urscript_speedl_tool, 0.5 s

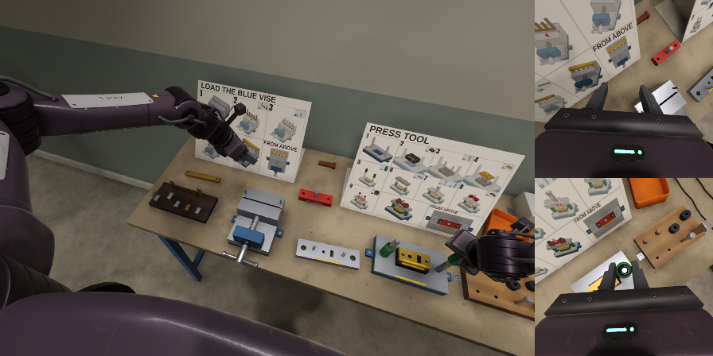R 495 613 226, 39 86 33, 66 0 -75, 27. L -62 575 534, 47 84 28, 52 0 -85, 57. Base. Camera 1618, 0 80 61, 100 0 0

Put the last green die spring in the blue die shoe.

speedl(in_tool([-0.064, 0.000, 0.108, 0.00, 0.00, 0.00]), a=5) # right
rq_move(255) # right
speedl(in_tool([0.000, 0.000, 0.000, 0.00, 0.00, 0.00]), a=5) # left
rq_move(123) # left
set_base([0.000, 0.000, 0.000])
